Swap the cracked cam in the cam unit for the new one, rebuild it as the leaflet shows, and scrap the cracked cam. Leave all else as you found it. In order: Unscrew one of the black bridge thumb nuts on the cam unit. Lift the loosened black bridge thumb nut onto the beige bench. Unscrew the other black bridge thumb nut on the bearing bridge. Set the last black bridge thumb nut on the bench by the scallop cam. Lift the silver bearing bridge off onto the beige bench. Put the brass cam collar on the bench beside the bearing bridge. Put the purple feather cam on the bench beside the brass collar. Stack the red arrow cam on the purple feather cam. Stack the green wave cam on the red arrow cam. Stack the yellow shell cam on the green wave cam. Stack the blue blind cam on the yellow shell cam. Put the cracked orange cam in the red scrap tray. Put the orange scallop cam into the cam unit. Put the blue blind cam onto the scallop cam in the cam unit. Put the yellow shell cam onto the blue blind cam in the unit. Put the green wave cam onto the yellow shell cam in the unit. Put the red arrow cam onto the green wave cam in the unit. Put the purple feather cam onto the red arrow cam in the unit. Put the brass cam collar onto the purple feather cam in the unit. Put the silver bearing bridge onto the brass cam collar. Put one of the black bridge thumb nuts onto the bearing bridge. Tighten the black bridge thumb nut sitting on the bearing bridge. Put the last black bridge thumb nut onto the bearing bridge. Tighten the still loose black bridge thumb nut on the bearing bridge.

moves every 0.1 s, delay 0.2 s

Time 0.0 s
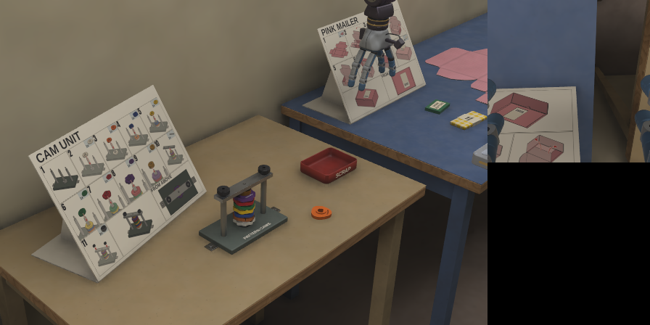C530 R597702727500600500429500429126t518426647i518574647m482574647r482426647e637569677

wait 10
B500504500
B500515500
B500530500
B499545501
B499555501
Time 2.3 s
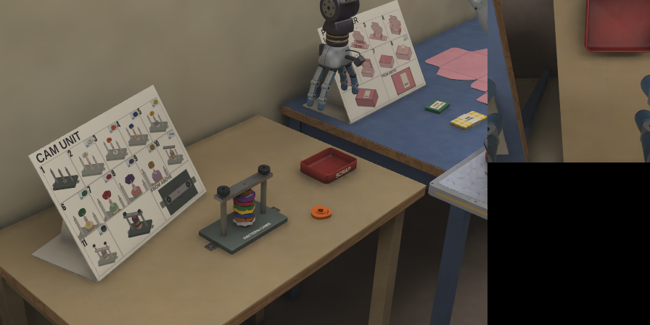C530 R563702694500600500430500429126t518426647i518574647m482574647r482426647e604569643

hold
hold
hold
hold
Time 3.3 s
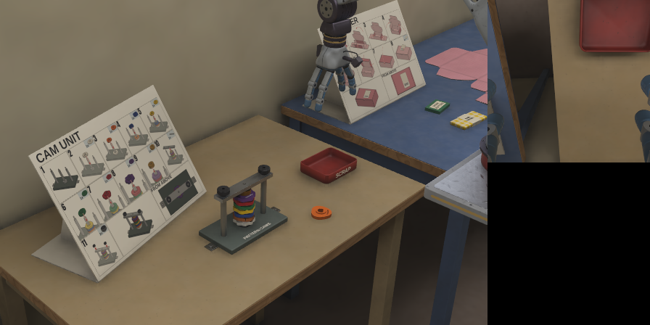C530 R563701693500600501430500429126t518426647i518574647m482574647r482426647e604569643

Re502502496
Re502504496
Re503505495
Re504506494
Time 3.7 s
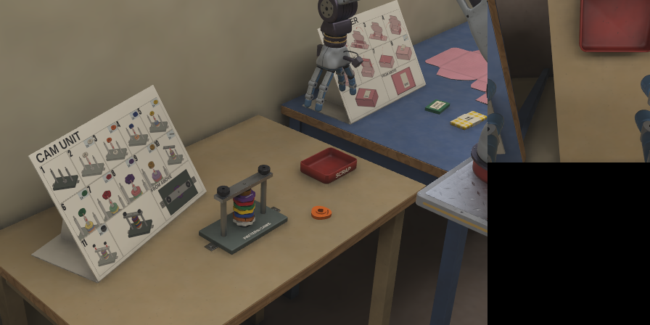C530 R563701693500600501430500429126t518426647i518574647m482574647r482426647e604571641

Re504507494
Re504507494
Re504508494
Re504509494
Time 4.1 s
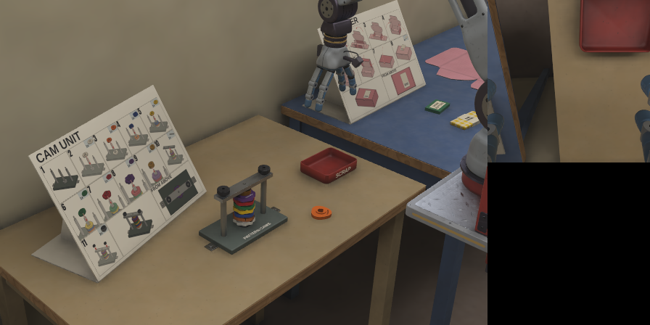C530 R563701693500600500430500429126t518426647i518574647m482574647r482426647e606573639

Re504510494
R500500500e504509494
Re503508496
Re502506497
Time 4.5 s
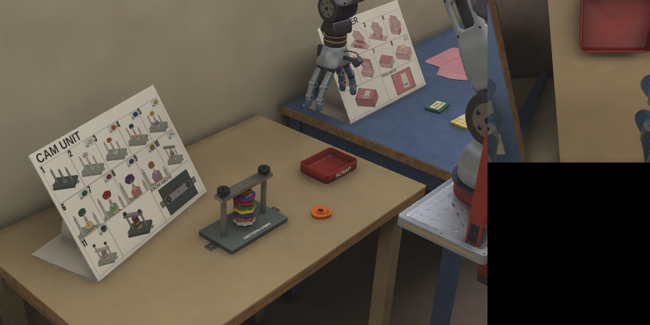C530 R563701693500600500430500429126t518426647i518574647m482574647r482426647e608577636

R499501501
hold
hold
hold
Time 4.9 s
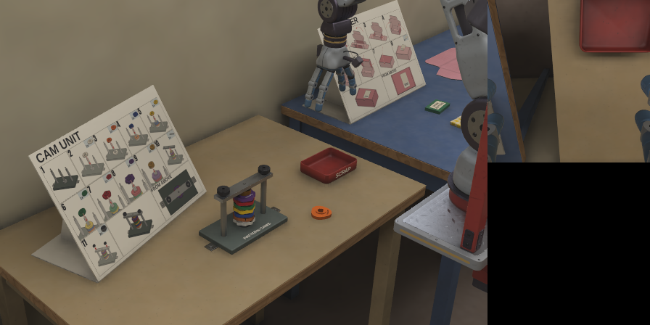C530 R563701693500600500430500429126t518426647i518574647m482574647r482426647e608579636

R499484497t500502500i500499500m500499500r500501500
R496469493500501500500t500505500i500495500m500495500r500505500
R487465480500508500500t500508500i500492500m500492500r500508500
R477475468500516500500t500510500i500490500m500490500r500510500
R471486457500520500500t500510500i500490500m500490500r500510500
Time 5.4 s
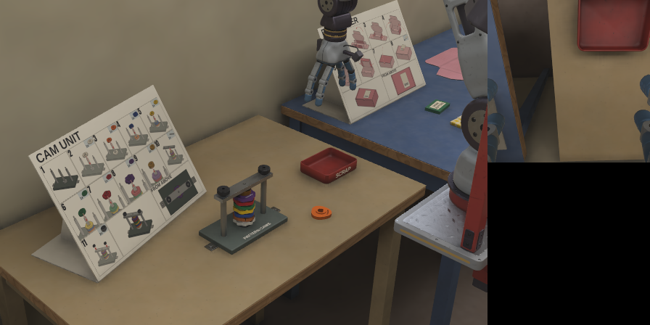C530 R561692690500600500427500432121t518431647i518569647m482569647r482431647e611575630

R469496454500520500500t500508500i500489500m500489500r500511500
R469502453499520500500t500506500i500489500m500489500r500511500
R469502453499521500500t500505500i500489500m500489500r500511500
R468503453499521500500t500505500i500496500m500496500r500504500
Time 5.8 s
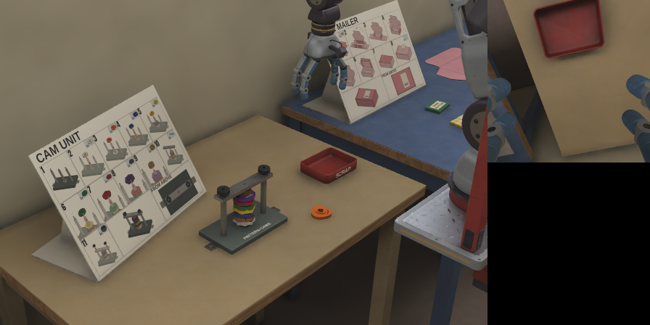C530 R548688671500600501410501455097t518443647i518555647m482555647r482445647e608573620

R468503452500520500500t500507500i500496500m500496500r500504500
R468503453500520501500t500500501i500494500m500494500r500506500
R469503453499521501500t500515500i500471497m500471497r500529497
R469502453499521500500t500499500i500499500m500499500r500501500
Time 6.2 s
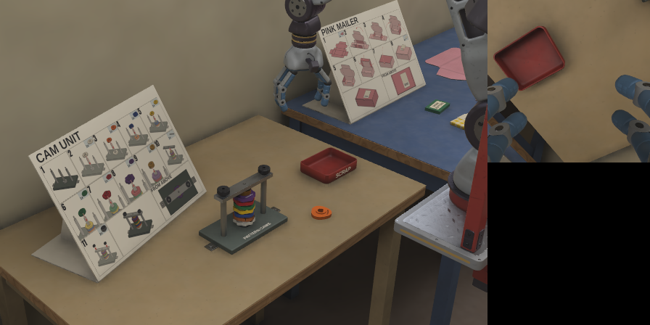C530 R537689654501600501402501480085t518449647i518550647m482550647r482450647e603573614

R468502453499521500500t500501499i500506500m500506500r500494500
R468502453500521501500t500496499
R468503453500521501500
R468502453499520501500
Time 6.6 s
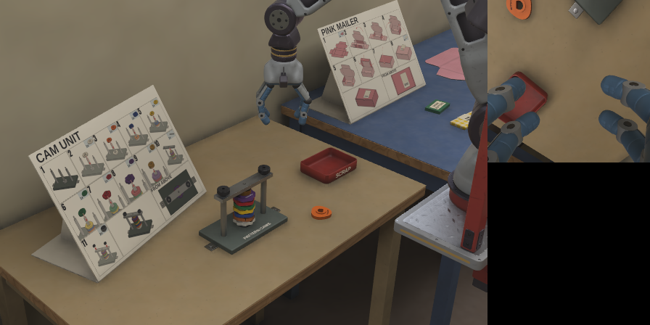C530 R524690635500600501400500510077t518451647i518544647m482544647r482456647e596575607

R468502453499520500500
R469503453499521500500
R468503453500521500500
R468502453500521501500
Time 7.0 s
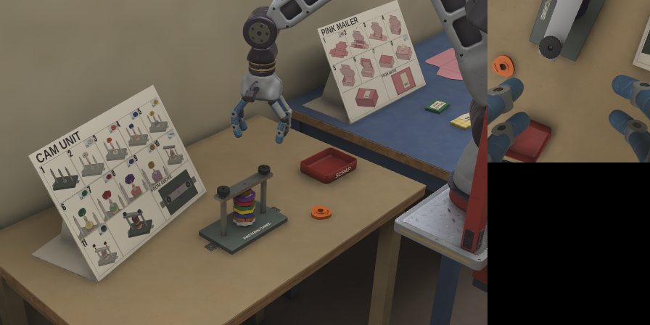C530 R510691615500600501408500538080t518452647i518547647m482547647r482453647e588579600

R469502454500520501500
R474502460499518501500
R479502469499514500500
R488501482499508500500
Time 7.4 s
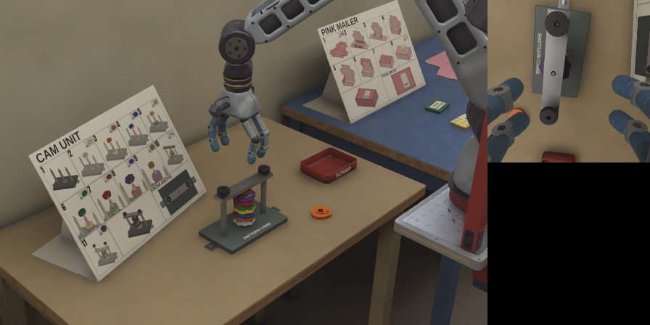C530 R496692594500600501425500566080t518452647i518547647m482547647r482453647e579584593

hold
hold
hold
hold
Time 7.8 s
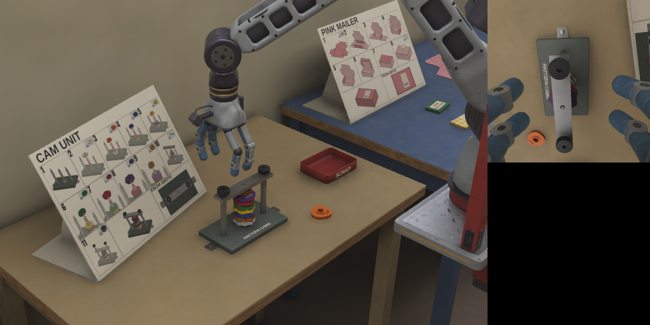C530 R493693589500600500429500571080t518452647i518547647m482547647r482453647e577586591

hold
hold
R500500501
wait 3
R500503497500515500500t500504500i500497500m500497500r500503500
R500507494501531500500t500508495i500494496m500494496r500506496
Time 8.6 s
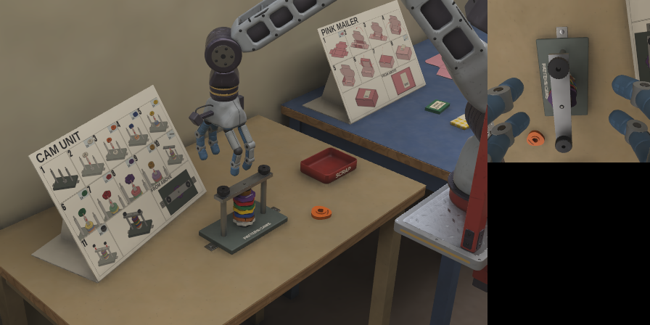C530 R493693590500600500429500571080t518452647i518547647m482547647r482453647e577586591

R501510491501543500500t500511490i500490491m500490491r500510491
R501511490500549500500t500511487i500489487m500489487r500511487
R500511490500552500500t500510488i500490487m500490487r500510487
R500512491500552500500t500508493i500491492m500491492r500510492
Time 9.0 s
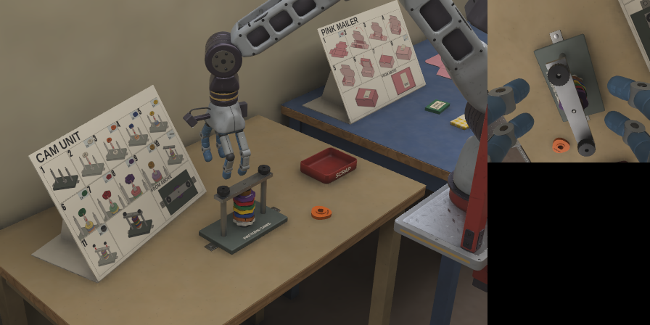C530 R494696587500600500468500595061t518462640i518539641m482539641r482461641e576587590

R500512491500552500500t500505497i500497496m500497496r500503496
R501512491500552500500i500497499m500497499r500503499
R501512491500552500500t500501501
R501513492500552500500t500500505i500487496m500487496r500513496
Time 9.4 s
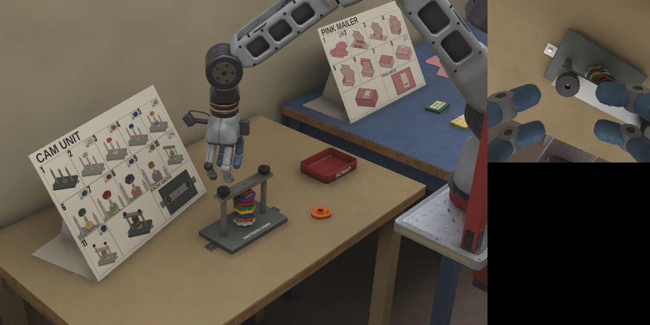C530 R494701583500600500549500587042t518472631i518529631m482529631r482471631e574588588

R500513494500550500500t500497503i500498500m500498500r500501500
R500513496500544500500t500501498
R500515499500527500500i500505502m500505502r500495502
R500517500
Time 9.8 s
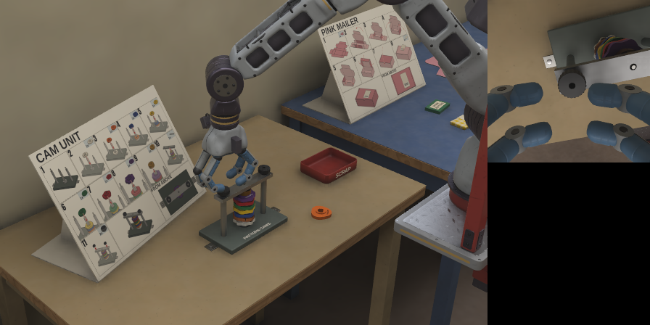C530 R494706580500600500591500542037t518470634i518523629m482523629r482477629e571590587

R500514500
R500509500500500500500
R500504500
hold
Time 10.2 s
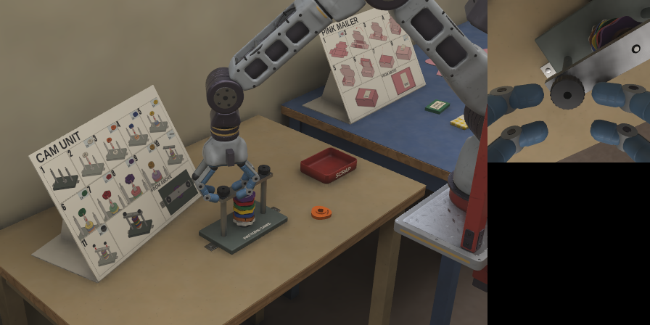C530 R494712580500600500596500527038t518473630i518527631m482527631r482473631e569592586

R500500500
hold
Rt500504500i500498500m500498500r500502500
Rt500507500i500495500m500495500r500505500
R501500499t500510500i500491500m500491500r500509500
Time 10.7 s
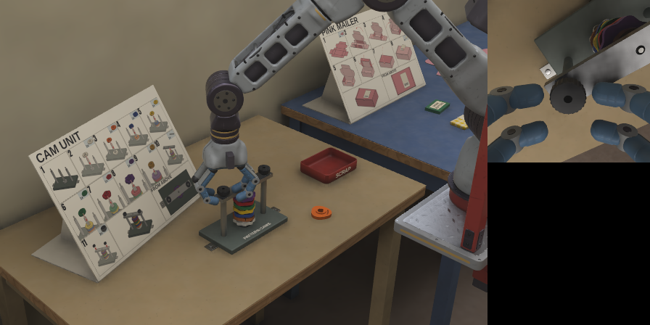C530 R494712580500600500596500527037t518474630i518527631m482527631r482473631e569593586

Rt500510500i500489500m500489500r500511500
R501500500500496500500t500497500i500495500m500495500r500505500
R504500502500475500500t500498498i500497497m500498498r500502498
R507500503500452500500t500503496i500491494m500495495r500505495
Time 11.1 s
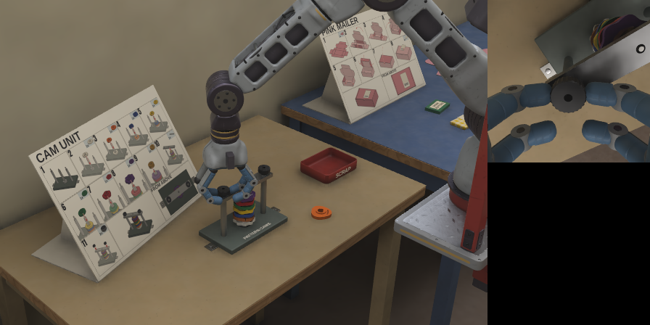C530 R494712580500600500595500532025t518479631i518520632m482517631r482483631e569592586

R507500505500440500500t500508495i500487492m500490493r500510493
R505500507500438500500
R504499509500437500500t500511497i500484493m500490497r500510497
R502499509500437500500t500511497i500483493
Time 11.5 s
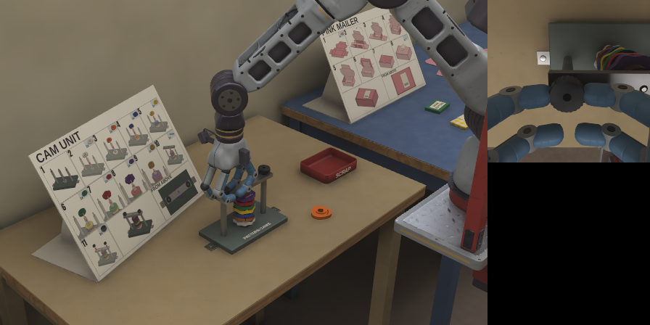C530 R497712582500600500550500587022t518480629i518518629m482509624r482491624e570591587

R500499509500437500500
R498500509500437500500i500482492
R496500509500437500500i500482491
R494501508500437500500
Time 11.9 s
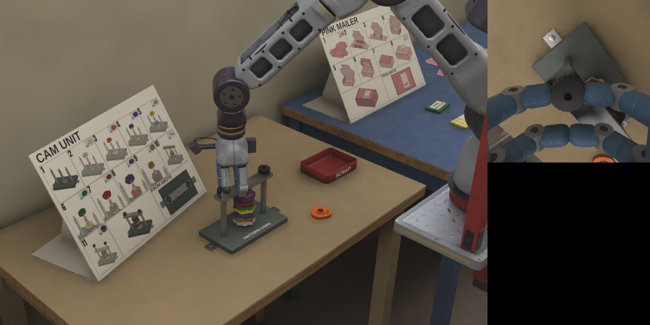C530 R497712586500600500463500593021t518481630i518518631m482507625r482493625e571591589

R492501506499436500500
R491501504499436500500
R491500501500437500500
R491500500500437500500
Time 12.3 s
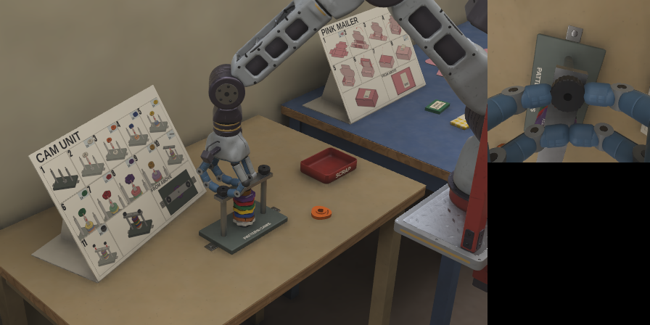C530 R493712589500600499402500518021t518481631i518518631m482507625r482493626e569592591

R491501497500437500500
R492501496500437501500
R493500494500437501500
R494500492500437500500
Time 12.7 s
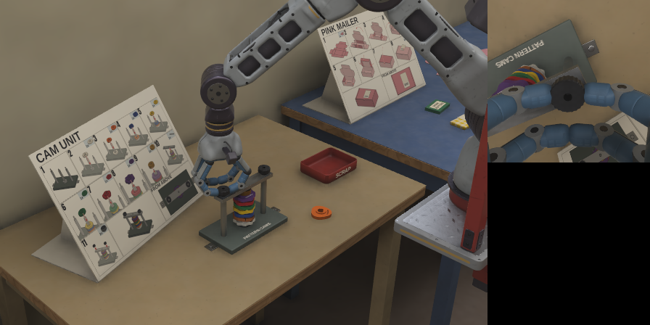C530 R490712588500600500417500444021t518481631i518518631m482507625r482493626e567594590

R497501491500437500500
R498500490500437500500
R501500490500437500500
R503501491500437500500
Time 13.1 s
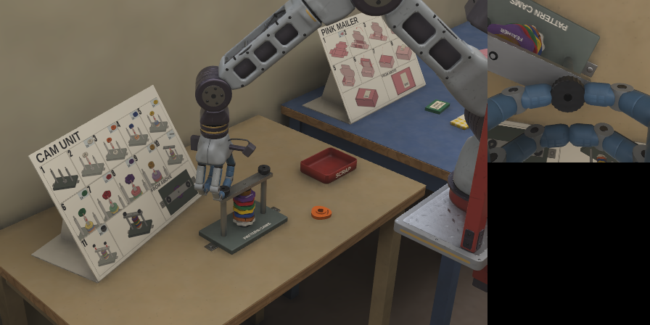C530 R488712584500600500504500400021t518481631i518518631m482507625r482493626e566596589

R505500491499437501500
R506500492499437500500t500508496i500486494
R508500494500437500500t500503499i500495499m500499500r500501500
R508501497500445500500t500499500i500500501m500501500r500499500
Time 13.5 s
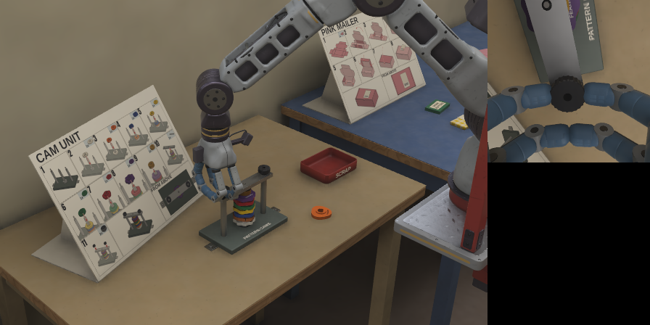C530 R489712581500600500573500432021t518481631i518518631m482507625r482493626e566595587

R502500500500487500500i500501500
R495501503500532500500m500501500r500499500
R493501505500557500500t500499500i500501499m500501500r500499500
R493500507500563500500t500497499i500502499m500503500r500497500
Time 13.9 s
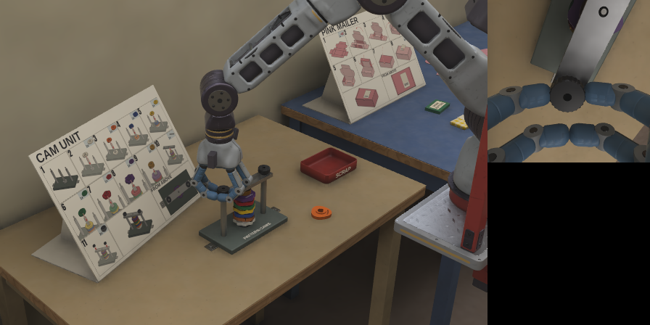C530 R490712581500600500581500442025t518479631i518520631m482508626r482492626e567594586

R495500508500564500500t500494499i500506499m500510502r500490502
R496500509500563501500t500494499i500507499m500514503r500486503
R499500509500563500500t500498501i500505500m500513504r500487504
R501500509500563500500t500501501i500502500m500509503r500491503
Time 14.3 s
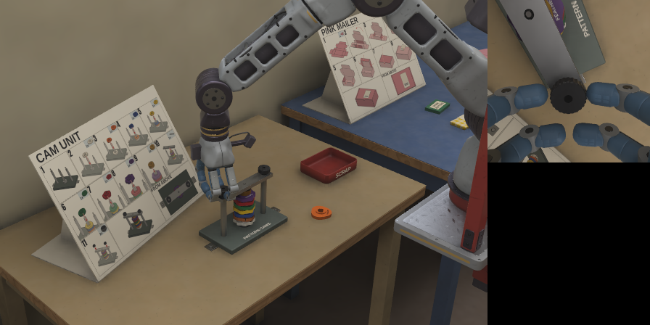C530 R488712584500600500516500401035t518474630i518525630m482516627r482484627e566595588

R503500509500563500500i500499501
R505499509501563500500t500501500i500498500
R507500507500563500500
R508500505500562500500
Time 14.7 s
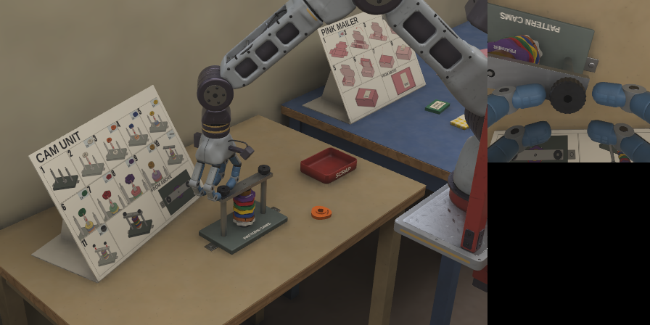C530 R489712587500600500432500426036t518475631i518526631m482524630r482476630e567595590

R509500503500562500500
R510500501500563499500
R510500499500563500500
R509500497500563500500
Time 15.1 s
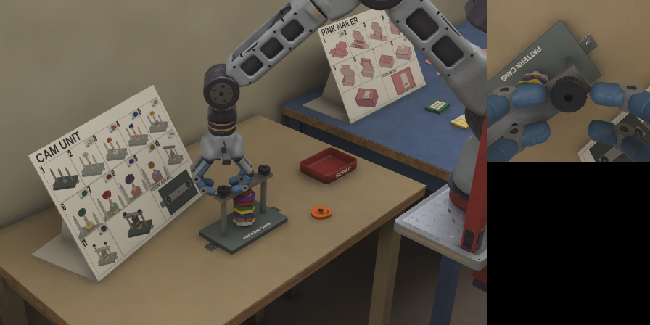C530 R493712589500600500402500518035t518475631i518525631m482524630r482476630e569593591

R508500494500563500500
R506500493500563500500
R505500492500563500500
R503500491500563499500
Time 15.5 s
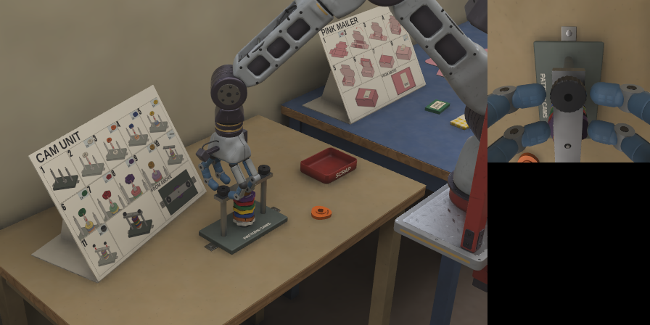C530 R496712587500600500443500582035t518475631i518525631m482524630r482476630e571591590

R501500490500563499500
R499500490500563500500
R497500491501563500500
R495500492500563500500t500502500i500498500m500499500r500501500
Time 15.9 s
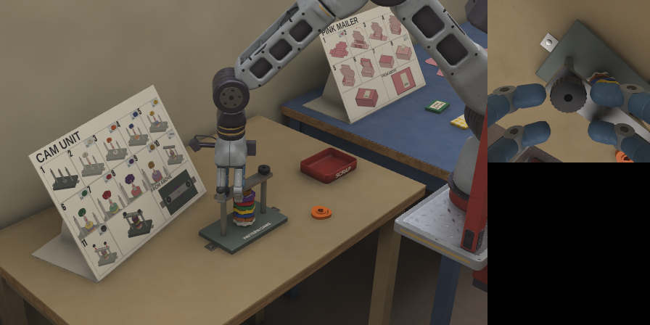C530 R497712583500600500528500596035t518475631i518525631m482524630r482476630e571591588

R493500494500563500500t500506500i500495500m500495500r500505500
R493500495500559500500t500509500i500492500m500492500r500508500
R495500497500538500500t500511500i500490500m500489500r500511500
R498500499500515500500t500498499i500499499m500500499r500500499
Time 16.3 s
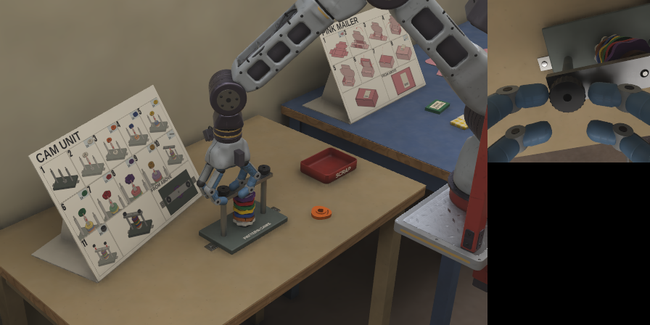C530 R494712580500600500595500532025t518480631i518521631m482519630r482481630e569592586

Rt500501497i500494496m500497497r500503497
Rt500506494i500488492m500493494r500507494
R501500501500496500500t500509495i500486492m500489494r500511494
R503499502500475500500t500510495i500484493m500489495r500511495
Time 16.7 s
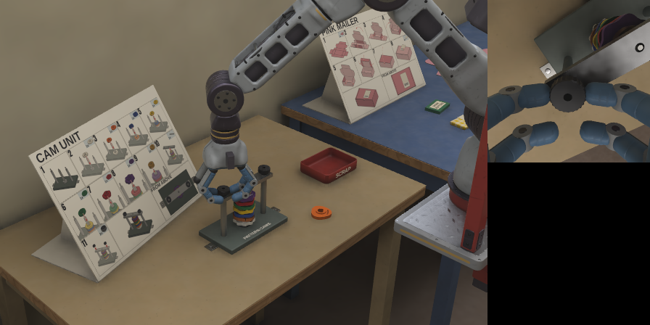C530 R494712580500600500596500527024t518480630i518519630m482515628r482485628e569592586

R506499504500452500500t500512495i500484493m500493498r500507498
R507499506500440500500i500483494m500495500r500505500
R506499508500437500500i500483493
R504500509500437500500
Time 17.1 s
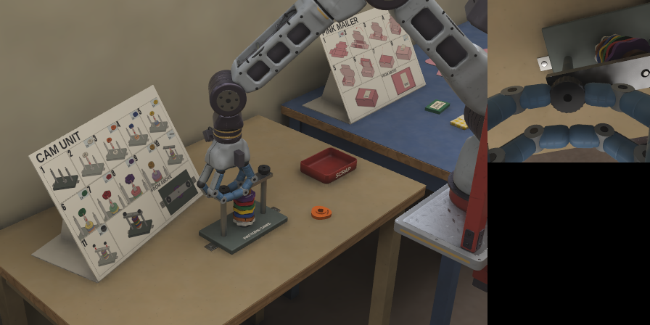C530 R496712581500600500568500574022t518481630i518519630m482507625r482493625e570591587

R502500509500437500500
R500500509500437500500
R498500509500437500500
R496500509500437500500
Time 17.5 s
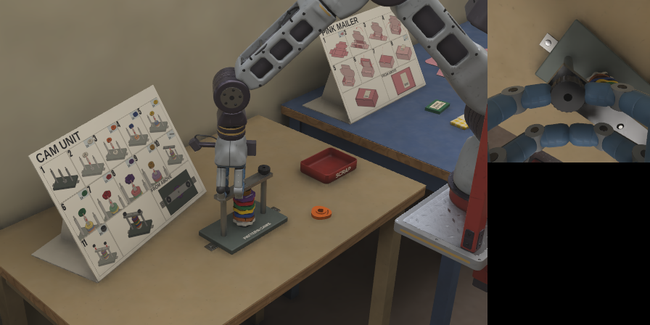C530 R497712585500600500485500599022t518481631i518519631m482506626r482494626e571590589

R494500508499437500500
R493500506499437500500
R492500504500437500500
R491500502500437500500
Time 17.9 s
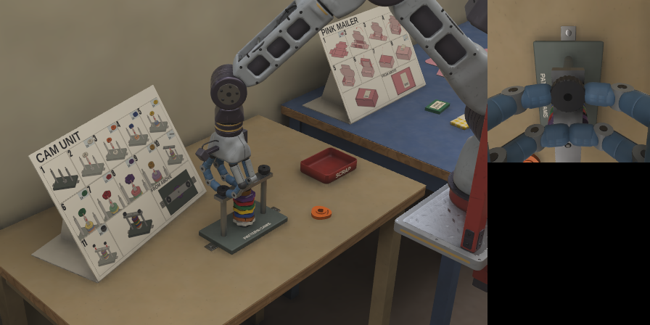C530 R494712588500600500408500540022t518481631i518519631m482506626r482494626e570591590

R490500500500437500500i500482490r500504497
R491500497500437500500
R491500495500436500500
R493500494500437500500
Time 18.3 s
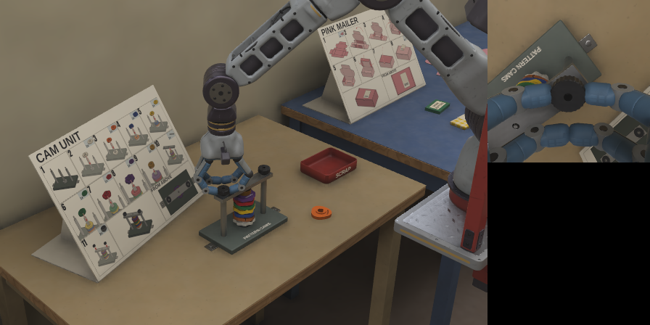C530 R491712588500600500407500464022t518481631i518519631m482506626r482494626e567594590

R494500492500437500500
R496500491500437500500
R498500490500437500500
R501500490499437500500
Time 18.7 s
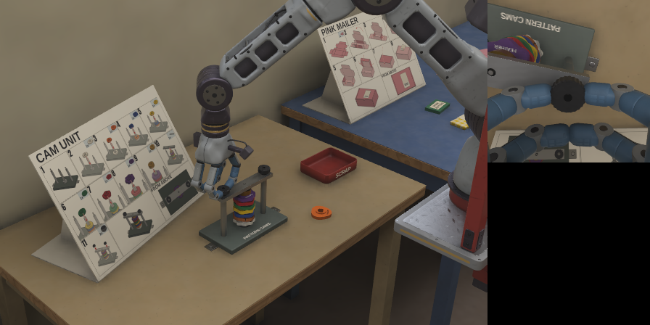C530 R488712586500600500471500404021t518481631i518518631m482506626r482494626e566595589

R503500491499437500500
R505500491500437500500
R506500492500437501500t500508496i500487493m500497498r500503498
R508500494500437500500t500503498i500495498m500499499r500501499
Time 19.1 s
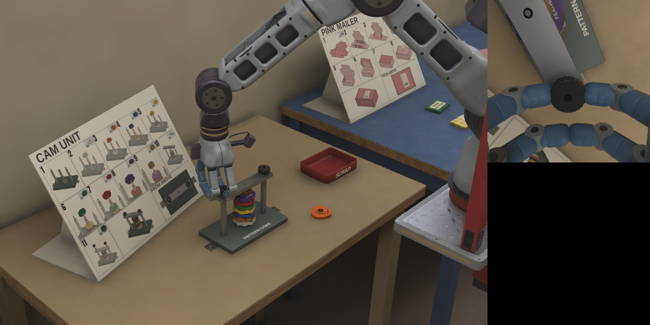C530 R489712582500600500556500417021t518481631i518518631m482506626r482494626e566595587

R508500497500445500500t500499500i500500501m500501500r500499500
R502500500500487500500
R495500503500532500500i500501500m500501500r500499500
R493501505500557500500t500500499m500501500r500499500
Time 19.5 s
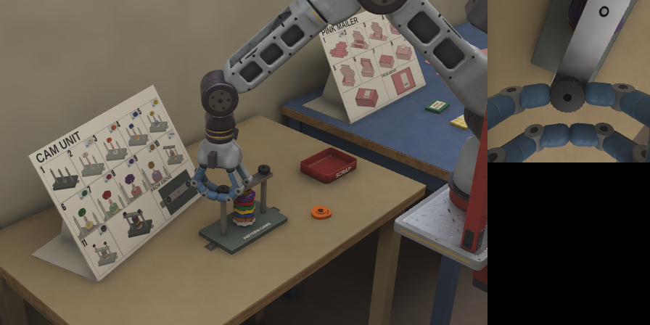C530 R491712580500600500594500467025t518479631i518520632m482507626r482493626e568594586

R493500506500563500500t500497499i500502499m500503500r500497500
R495500508500563500500t500494500i500506499m500510502r500490502
R496500509500563500500t500492501i500508499m500514503r500486503
R499500510500563500500t500497500i500505500m500513503r500487503
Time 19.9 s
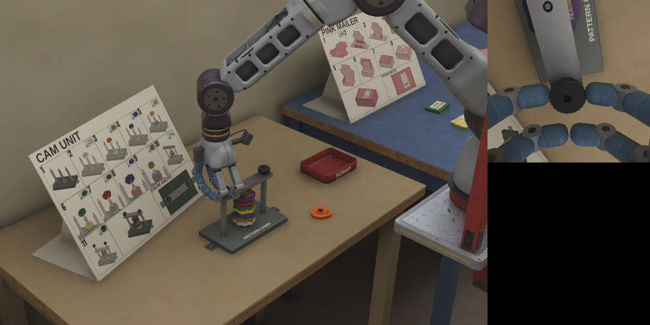C530 R489712583500600500537500407030t518476630i518522631m482511627r482489626e566595588

R501500509500563500500t500501500m500509503r500491503
R503500509500563500500i500499500
R505500508500563500500t500502500i500498500
R507500507500563500500
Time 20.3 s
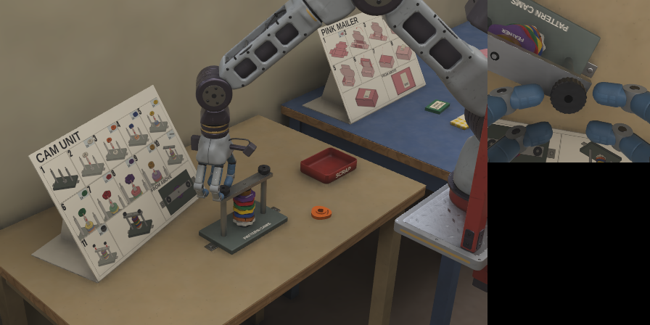C530 R489712587500600500441500419037t518474631i518527631m482524630r482476630e566595590

R508500505501563500500m500501500r500499500
R509500503501563500500
R510500501500563500500
R510500499500563500500
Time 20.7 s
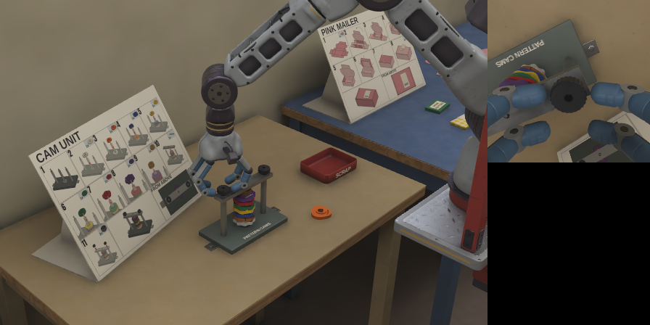C530 R492712589500600500400500495035t518475631i518525631m482525631r482475631e568593590

R509499497500562500500
R508500494500562500500
R507500493500563500500
R505500492500563500500
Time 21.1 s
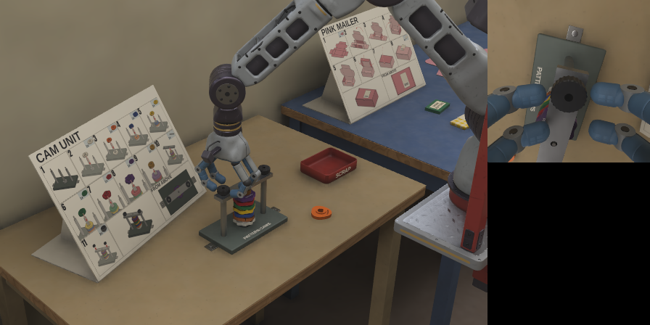C530 R496712588500600500426500567035t518475631i518525631m482525631r482475631e570591590

R503499491500563500500
R501500491500563500500
R499500491500563500500
R497500491500563500500
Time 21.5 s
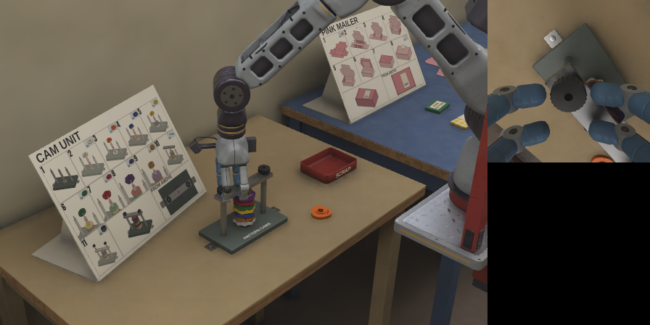C530 R497712584500600500517500598035t518475631i518525631m482525631r482475631e571590588

R495500491500563500500t500502500i500498500m500498500r500502500
R493500493500563500500t500505500i500495500m500495500r500505500
R492500495500559500500t500508500i500492500m500491500r500508500
R495501498500538500500t500510500i500490500m500489500r500511500
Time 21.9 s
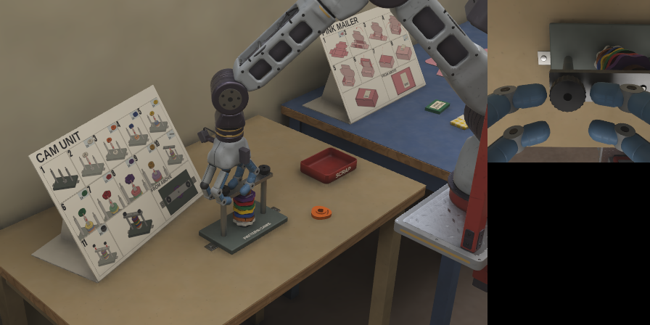C530 R495712580500600500588500548029t518478631i518523631m482522631r482478631e570591587

R498500499500515500500t500498499i500499499m500499499r500501499
Rt500500497i500494496m500497497r500503497
Rt500505495i500489493m500493494r500507494
R501500500500496500500t500508495i500486492m500489493r500511493
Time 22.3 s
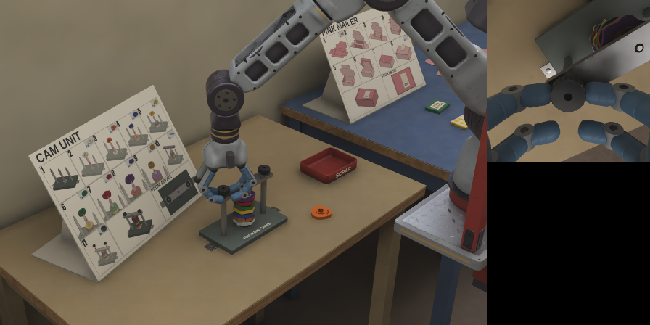C530 R494712580500600500596500527025t518479630i518520630m482517630r482483629e569592586

R503500502500475500500t500507497i500488494m500492496r500509496
R506499504500452500500t500511496i500484493m500492498r500508498
R507499506500440500500r500505500
R506499507500438500500t500512496i500483493r500505500
